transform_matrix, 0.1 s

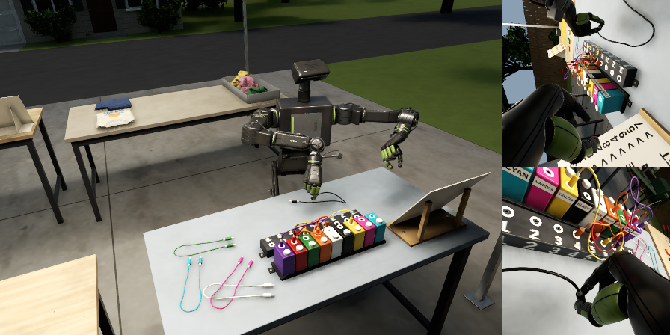R 529 -39 88, -2 -8 -100, 98 -20 -1, 2, tips 15 34 124, 16 57 126, 6 45 64, -10 42 57, -22 42 52. L 541 295 226, 71 9 -70, -14 99 -1, 13, tips 15 -27 124, 15 -67 125, 6 -44 74, -10 -40 66, -22 -39 60. Base. Camera 1755 -349 935, -87 3 -49, 5 100 -4
right matrix: 0.194 0.981 -0.021 0.529 0.978 -0.195 -0.079 -0.039 -0.081 -0.006 -0.997 0.088; gripper: 0.002; thumb: 0.015 0.034 0.124; index: 0.016 0.057 0.126; middle: 0.006 0.045 0.064; ring: -0.010 0.042 0.057; little: -0.022 0.042 0.052
left matrix: -0.692 -0.137 0.708 0.541 -0.099 0.991 0.094 0.295 -0.715 -0.005 -0.700 0.226; gripper: 0.013; thumb: 0.015 -0.027 0.124; index: 0.015 -0.067 0.125; middle: 0.006 -0.044 0.074; ring: -0.010 -0.040 0.066; little: -0.022 -0.039 0.060
base: 0.000 0.000 0.000

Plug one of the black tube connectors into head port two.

right matrix: 0.220 0.975 0.016 0.536 0.973 -0.220 0.074 -0.023 0.076 0.000 -0.997 0.095; gripper: 0.000; thumb: 0.016 0.042 0.122; index: 0.017 0.049 0.123; ring: -0.010 0.043 0.057
left matrix: -0.692 -0.137 0.709 0.540 -0.099 0.991 0.094 0.296 -0.715 -0.005 -0.699 0.227; middle: 0.006 -0.044 0.073; little: -0.021 -0.039 0.059
